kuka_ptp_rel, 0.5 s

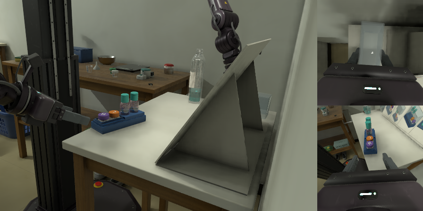R joints 18 57 -102 76 18 40 -152, 225 -196 60, 20 86 -47, 97 -23 0, 74. L joints 59 40 -118 67 -12 -18 -66, 540 297 55, 45 0 -89, -2 -100 0, 57. Torso joints 931. Base. Camera 691 -599 289, -47 83 -31, 86 51 5

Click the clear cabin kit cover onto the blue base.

R: PTP_REL {A1 0.11, A2 0.17, A3 -0.04, A4 0.25, A5 -0.08, A6 -0.06, A7 0.00}
L: PTP_REL {A1 -12.70, A2 2.87, A3 22.93, A4 -0.22, A5 -4.25, A6 -3.23, A7 -15.24}
L: GRIP(47.7)
SET_torso({t1 -1.0})
